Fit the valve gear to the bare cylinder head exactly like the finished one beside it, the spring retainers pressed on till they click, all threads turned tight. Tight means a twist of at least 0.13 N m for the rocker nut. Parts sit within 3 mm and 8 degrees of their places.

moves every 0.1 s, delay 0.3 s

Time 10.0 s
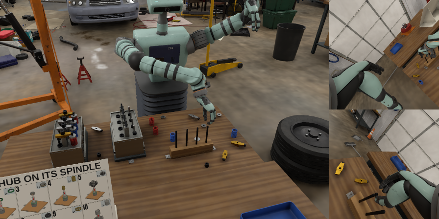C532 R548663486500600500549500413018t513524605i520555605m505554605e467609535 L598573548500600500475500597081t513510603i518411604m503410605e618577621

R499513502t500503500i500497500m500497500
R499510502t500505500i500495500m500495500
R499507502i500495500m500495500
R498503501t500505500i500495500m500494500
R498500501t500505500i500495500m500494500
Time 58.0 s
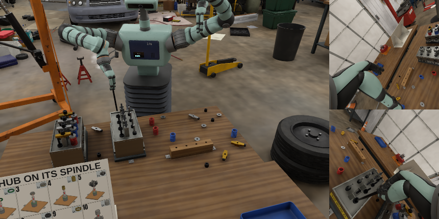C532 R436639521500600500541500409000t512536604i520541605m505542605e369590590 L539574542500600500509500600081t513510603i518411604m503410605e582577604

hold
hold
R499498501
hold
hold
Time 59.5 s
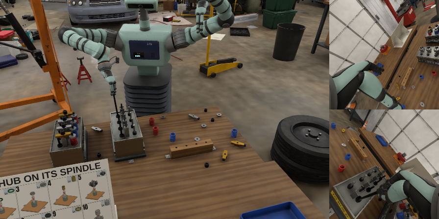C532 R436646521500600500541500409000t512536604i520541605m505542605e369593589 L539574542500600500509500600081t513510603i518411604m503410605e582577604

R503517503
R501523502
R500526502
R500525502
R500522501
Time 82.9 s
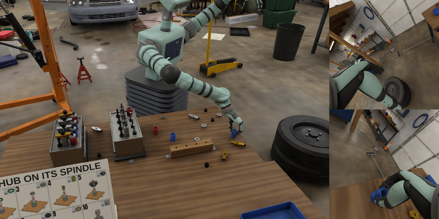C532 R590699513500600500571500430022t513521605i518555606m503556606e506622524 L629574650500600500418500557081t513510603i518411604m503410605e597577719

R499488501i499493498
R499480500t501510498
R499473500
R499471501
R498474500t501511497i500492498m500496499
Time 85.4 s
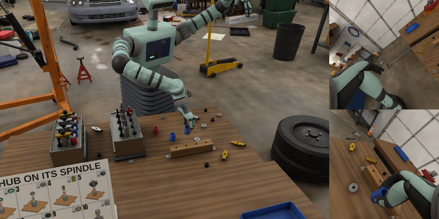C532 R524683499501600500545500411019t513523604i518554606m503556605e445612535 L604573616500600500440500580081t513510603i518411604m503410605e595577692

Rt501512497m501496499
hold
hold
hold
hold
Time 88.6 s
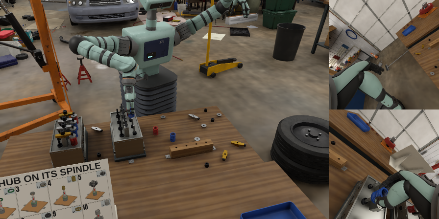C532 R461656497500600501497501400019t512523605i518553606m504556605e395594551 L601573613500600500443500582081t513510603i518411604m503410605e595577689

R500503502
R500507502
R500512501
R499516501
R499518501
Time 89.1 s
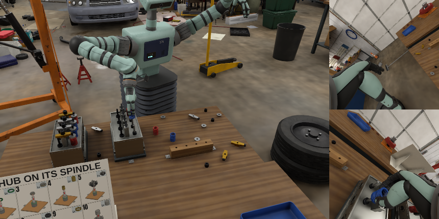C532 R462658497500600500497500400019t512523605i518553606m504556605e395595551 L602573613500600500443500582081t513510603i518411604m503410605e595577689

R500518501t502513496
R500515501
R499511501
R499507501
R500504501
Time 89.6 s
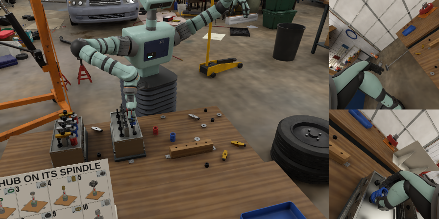C532 R462668497500600501497501400019t512523605i518553606m504556605e397598549 L602573613500600500443500582081t513510603i518411604m503410605e595577689

R500502501
hold
hold
hold
R499499501t501506499i500496499m500498499
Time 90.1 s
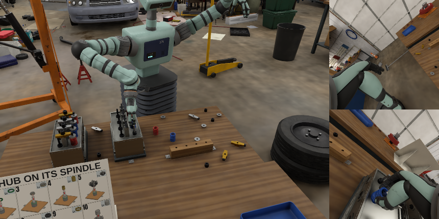C532 R462672497500600500497500400019t512523604i518553606m504556605e398600548 L601573613500600500443500582081t513510603i518411604m503410605e595577689

Rt501500500i500499500m500499500
Rt500499500i500501500m500501500
R500499501t500499500i500502500m500502500
Rt500499500i500503500m500503500
Rt500498500i500503500m500503500
Rt500493500i500509500m500507500
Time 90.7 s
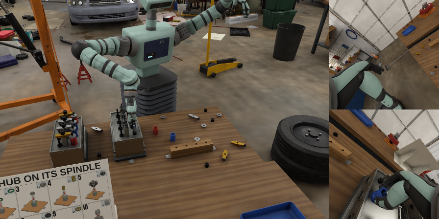C532 R462672497500600500497500400022t513521605i518555606m504557605e398600548 L602573613500600500443500582081t513510603i518411604m503410605e595577689

Rt500494500m500505500
hold
hold
R499489501i499501500
R499479501
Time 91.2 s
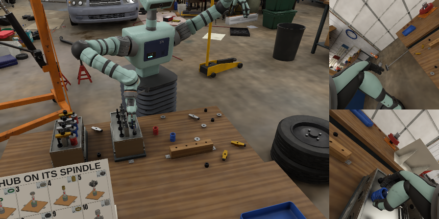C532 R462672497500600500497500400036t513515605i518563606m503564605e398600548 L602573613500600500443500582081t513510603i518411604m503410605e595577689

R501474502
R504473502499499500500
R512482503500496500500
R521495505500493500500
R531507506500490500500e522501488
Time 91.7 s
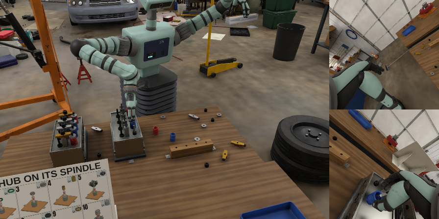C532 R462664497500600500498500400038t513514605i517565606m503564605e396598549 L601573613500600500443500582081t513510603i518411604m503410605e595577689

R537517507500488500500
R540523509500487500500
R539527509500487499500
R539528509500487499500
R538528509500487499500
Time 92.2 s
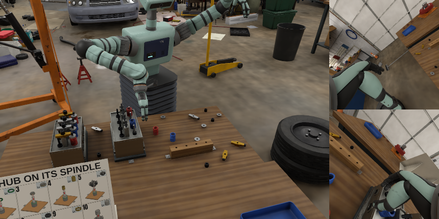C532 R477667500499600500515500401038t513514605i517565606m503564605e404597545 L602574613500600500443500582081t513510603i518411604m503410605e595577689

R537527508499487499500
R536526507499488500500
R531522507500490500500
R524518506500492499500
R516512504499494499500
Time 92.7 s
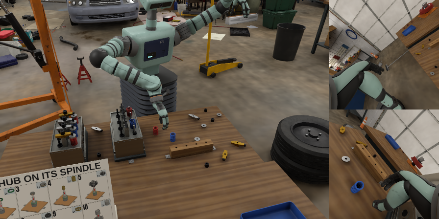C532 R499683504500600500539500408038t513514605i517565606m503564605e421607538 L602573613500600500443500582081t513510603i518411604m503410605e595577689

R509507502499496499500
R504502502
R500499501
hold
hold
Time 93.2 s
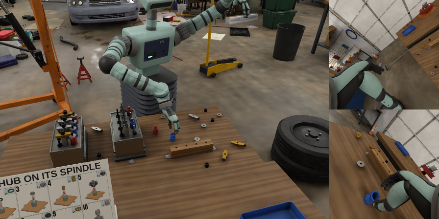C532 R510691506500600500549500413038t513514605i517565606m503564605e431614536 L602573613500600500443500582081t513510603i518411604m503410605e595577689

hold
hold
hold
R498499500
hold
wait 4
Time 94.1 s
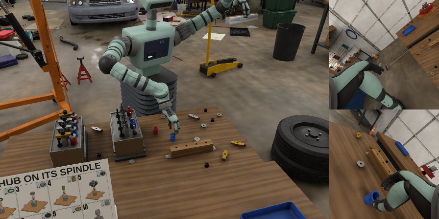C532 R509691506500600500549500413038t513514605i517565606m503564605e431614536 L602574613500600500443500582081t513510603i518411604m503410605e595577689

hold
R500504501
R500510501
R500513501
R500514501t500503500i500496500m500497500
R499511501t500506500i500494500m500495500
R499507501500500500500i500494500m500495500
R499503501t500505500i500493500m500495500
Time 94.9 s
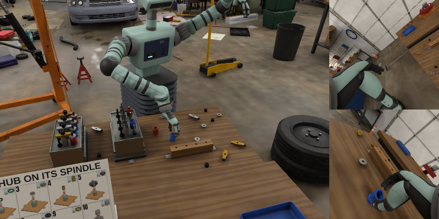C532 R510696506500600500549500413038t513514605i517565606m503564605e432617536 L602574613500600500443500582081t513510603i518411604m503410605e595577689

Rt500505500i500493500m500495500
Rt500505500i500493500m500495500
Rt500500499i500498500m500495500
Rt500503499i500496499m500499500
Rt501509498i500494498m500499499
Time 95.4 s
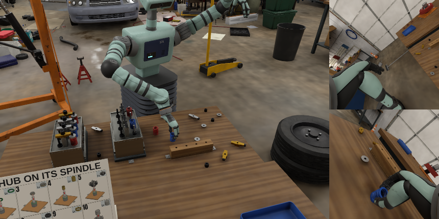C532 R510699506500600500549500413023t513521605i517556606m504557605e433619536 L602573613500600500443500582081t513510603i518411604m503410605e595577689

R499497501t501515497i500492497m500498498
R498489501i500492497m500497498
R495480501500501500500i499491497m500496498
R484472502500502500500
R472467503500504500500
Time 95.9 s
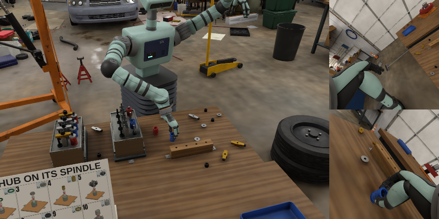C532 R509699506500600500549500413020t513522605i518554606m503556605e433619536 L602574613500600500443500582081t513510603i518411604m503410605e595577689

R465464503500505500500
R462464503500505500500
R462464504501505500500
R462464504501505501500
R461463503500506501500
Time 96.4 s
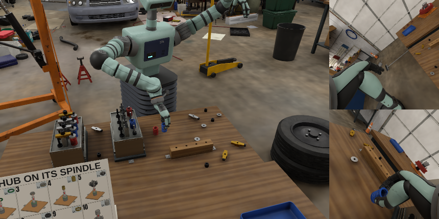C532 R497682507500600500544499410020t513522605i517553605m503556605e421609538 L602573613500600500443500582081t513510603i518411604m503410605e595577689

R462464504500506500500
R465467504500505500500
R468470503500504501500
R473477503501504501500
R478484502501503501500
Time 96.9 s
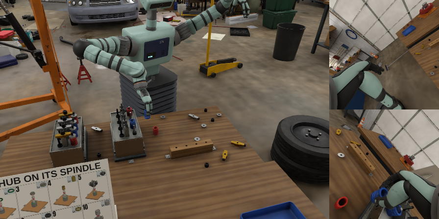C532 R477664509501600500534499406020t513522605i517553605m503556605e400598547 L602573613500600500443500582081t513510603i518411604m503410605e595577689

R478491502500503500500
R476497503500504500500
R479499503500503500500
R485499502500502500500
hold
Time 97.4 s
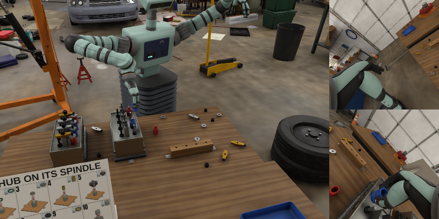C532 R463655510501600500528500404020t513522605i517553605m503556605e388594557 L602574613500600500443500582081t513510603i518411604m503410605e595577689

R498499501
R500498501500500501500
R500498501
hold
hold
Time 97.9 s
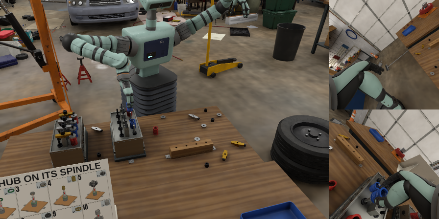C532 R457656510500600500525500403020t513522605i517553605m503556605e383595561 L601573613500600500443500582081t513510603i518411604m503410605e595577689

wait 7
R501500502
R502502503
R501503503
R500503501
R499507501
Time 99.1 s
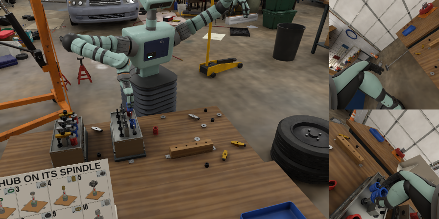C532 R458656511500600500525500403020t513522605i517553605m503556605e384595560 L601573613500600500443500582081t513510603i518411604m503410605e595577689

R499513501
R500517501
R500518501
R500517501
R499515501
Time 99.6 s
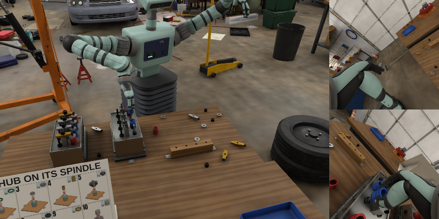C532 R458660511500600500525500403020t513522605i517553605m503556605e384595559 L601573613500600500443500582081t513510603i518411604m503410605e595577689

R499512502t501514496m501496500
R500508501
R500504501
R500501501
hold
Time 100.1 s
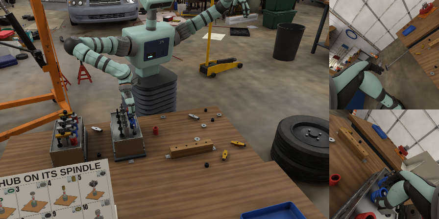C532 R458670511500600500525500403020t513522605i517553605m503556605e386598557 L602573613500600500443500582081t513510603i518411604m503410605e595577689

hold
R500499501t501510497i500493498m500497498
Rt500503499i500498499m500499499
Rt500499500i500501500m500501500
Rt500499500i500502500m500501501
Rt500498500i500502500m500502500
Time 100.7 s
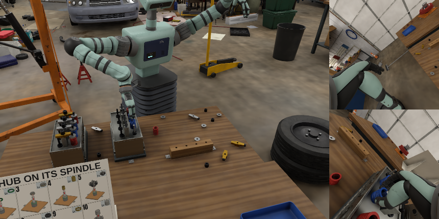C532 R458672511500600500525500403020t512522604i518554605m504556605e387598556 L601573613500600500443500582081t513510603i518411604m503410605e595577689

Rt500498500i500502500m500503500
R499499501t500495500i500507500m500506500
Rt501494500i500508500m500507500
Ri500507500
R500498501m500502499
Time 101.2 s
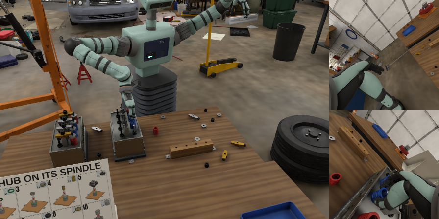C532 R458672511500600500525500403026t512519604i518557605m504559606e387598556 L602573613500600500443500582081t513510603i518411604m503410605e595577689

R500490501t500499500
R500480501
R500475501
R501474502500501500500
R505481503500505500500
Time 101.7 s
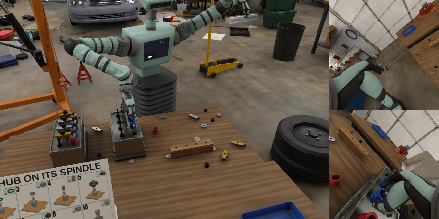C532 R458669511500600500525500403038t513514604i518565605m504565605e386598556 L602573613500600500443500582081t513510603i518411604m503410605e595577689

R510491504500509500500e512494491
R517499505500513500500e522496483
R521503506500516500500
R523511507500518500500
R524518508500518500500
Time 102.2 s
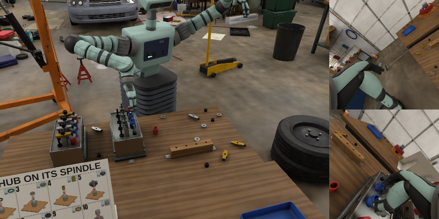C532 R461661512500600500515500401038t513514604i518565605m504565605e387595556 L601573613500600500443500582081t513510603i518411604m503410605e595577689

R524526508500518500500
R524533508500519500500
R524535508500519500500
R523535507499518500500
R519530507499515500500
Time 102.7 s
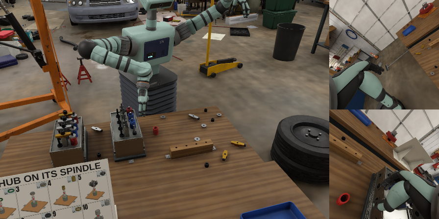C532 R475671515500600500481500402038t513514604i518565605m504565605e407598544 L602573613500600500443500582081t513510603i518411604m503410605e595577689

R516524506500513500500
R511517505500509499500
R506511503500506499500e516507499
R503505502e511501500
R501500501
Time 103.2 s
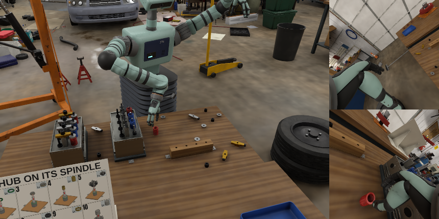C532 R486688519499600500453500412038t513514604i518565605m504565605e430609537 L602574613500600500443500582081t513510603i518411604m503410605e595577689

hold
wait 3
R498499500
hold
R499498500
hold
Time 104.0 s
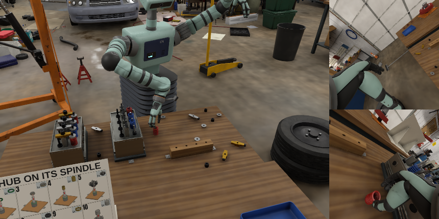C532 R488691519500600500449500414038t513514604i518565605m504565605e435610536 L602574613500600500443500582081t513510603i518411604m503410605e595577689

hold
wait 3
R499505501
R498511501
R498513500
R499513500t500503500i500497500m500498500e509504500
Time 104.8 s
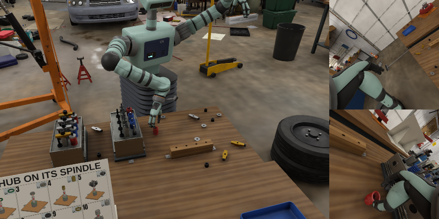C532 R487691519500600500450500414038t513514604i518565605m504565605e434610536 L602573613500600500443500582081t513510603i518411604m503410605e595577689

R499511501t500505500i500495500m500496500
R499506501t500505500i500495500m500496500
R499503501t500505500i500495500m500496500
Rt500504500i500495500m500496500
Rt500504500i500495500m500496500
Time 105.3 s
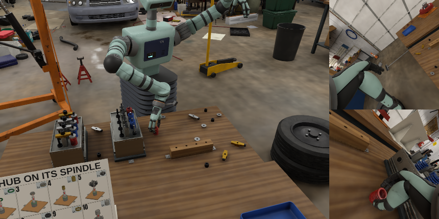C532 R487698519500600500450500414032t513517604i518561605m504562605e437613536 L602574613500600500443500582081t513510603i518411604m503410605e595577689

Rt500504500i500494500m500496500
Rt500499500i500499500m500496500
Rt500499500m500496501
Rt500505499i500496499m499500500
Rt501511498i500493498m500500499
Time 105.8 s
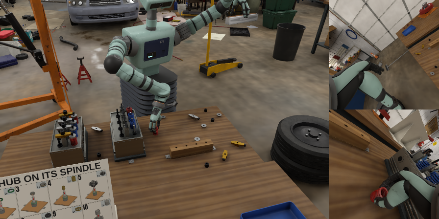C532 R487699519500600500450500414023t513521605i518556606m504557605e437614536 L602573613500600500443500582081t513510603i518411604m503410605e595577689

Rt500510498i500494499
Rt500509498m500498499
Ri499494498m500497499
Rt501509498i499493498m500496499
hold
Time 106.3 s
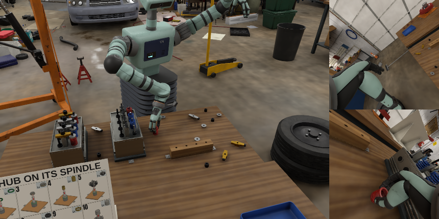C532 R487699519500600500450500414021t513522604i518554606m503557605e437614536 L602574613500600500443500582081t513510603i518411604m503410605e595577689

R499498500t502510498i500493498
R499490500
R498481498500499500500
R493472492500496500500t501511497i499492498
R488465484500493500500
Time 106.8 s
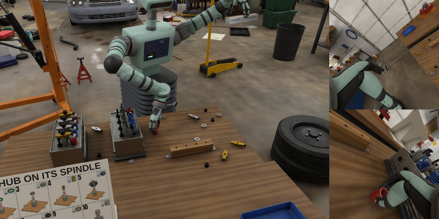C532 R487699519500600500450500414020t513522604i518554605m503556605e437614536 L602574613500600500443500582081t513510603i518411604m503410605e595577689

R485461479500492500500t501512497
R484459477500491500500t501512497i500491497m500496499
R484459476500490500500
R484460477500489500500
R484460477499490500500
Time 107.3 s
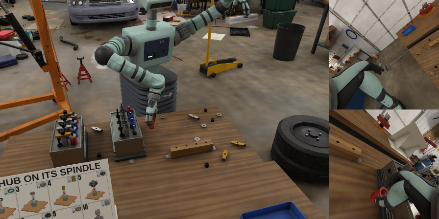C532 R482681511500600500459500409020t513522604i517554606m503556605e427603538 L602573613500600500443500582081t513510603i518411604m503410605e595577689

R484461476499490500500
R482467473500489500500
R480474471500488500500
R481485473499488500500
R484494477499490500500
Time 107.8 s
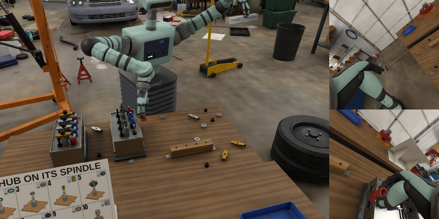C532 R473660497500600500478500402020t513522604i518553605m503556605e411594543 L602573613500600500443500582081t513510603i518411604m503410605e595577689

R488498484499493500500
R493498490499496500500
R496498496
hold
hold
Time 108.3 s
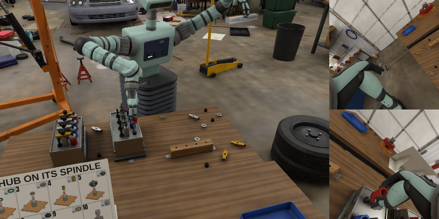C532 R465656485500600500496500400020t513522604i518553605m503556605e403594547 L601573613500600500443500582081t513510603i518411604m503410605e595577689

hold
hold
R500499501500499500500
R501499502
hold
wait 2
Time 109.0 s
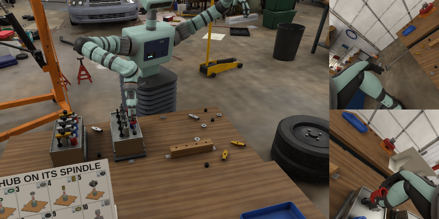C532 R464656484500600500498500400020t513522604i518553605m503556605e403594547 L602573613500600500443500582081t513510603i518411604m503410605e595577689

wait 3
R499501501
R499504500
R500509500
R500513501
R499516501t500512497m501496498
R500518501
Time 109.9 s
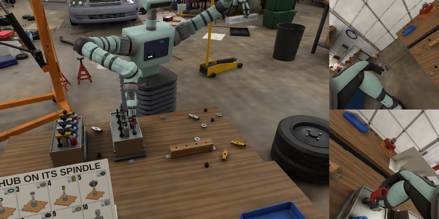C532 R465657484500600500498500400020t513522604i518553605m503556605e403595547 L602573613500600500443500582081t513510603i518411604m503410605e595577689

R500517501
R499515501
R499512502
R500507501
R499504501
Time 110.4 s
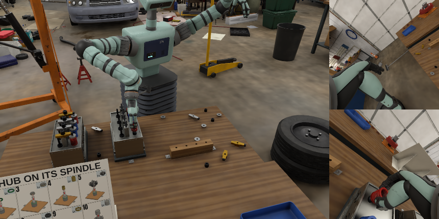C532 R465667484500600500498500400020t512522604i518553605m504556605e404598545 L602573613500600500443500582081t513510603i518411604m503410605e595577689

R499502501
hold
hold
Rt502512497
hold
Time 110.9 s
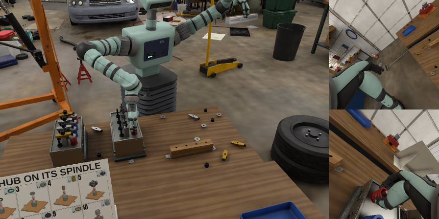C532 R465672484500600500498500400020t512522604i518553605m504556605e405600544 L602573613500600500443500582081t513510603i518411604m503410605e595577689

Rt502509498i499494498m500497499
R500499501t500503500i500498500m500499500
Rt499500500i500501500m500501500
Rt499499500i500501500m500502500
Rt500498500i500502500m500502500
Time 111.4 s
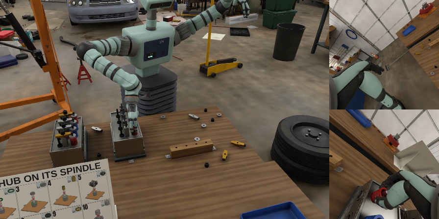C532 R465672484500600500498500400020t513522605i518554605m504556605e405600544 L602573613500600500443500582081t513510603i518411604m503410605e595577689

Rt500498500i500502500m500502500
Rt500495500i500507500m500505500
Rt500494500i500509500m500506500
hold
Rt501497500
hold
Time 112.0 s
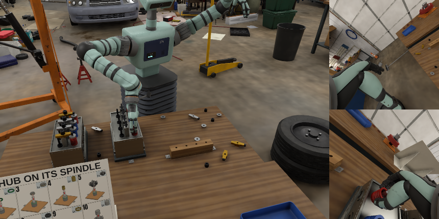C532 R465672484500600500498500400027t512519605i518557606m504560605e405600544 L602573613500600500443500582081t513510603i518411604m503410605e595577689

R499491501
R499481502
R500475503500501500500
R502473505500502500500
R505480513500505500500
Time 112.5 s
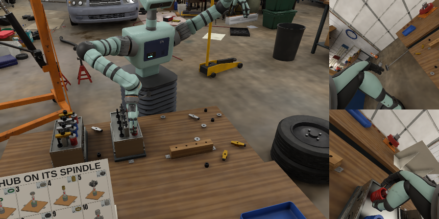C532 R465671484500600500498500400038t513514605i518565606m504564605e405600544 L602574613500600500443500582081t513510603i518411604m503410605e595577689

R509491522500509500500
R514500532500513500500
R518506541501516500500
R520512544501518500500e528496491
R520518545500518501500
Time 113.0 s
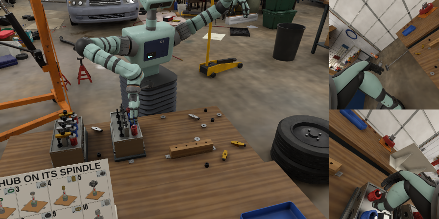C532 R467661489501600500490500401038t513514605i518565606m504564605e404595546 L601573613500600500443500582081t513510603i518411604m503410605e595577689

R519522545500518501500
R519525544501518500500
R518528543501518500500
R518528542501517500500
R518527542501517500500
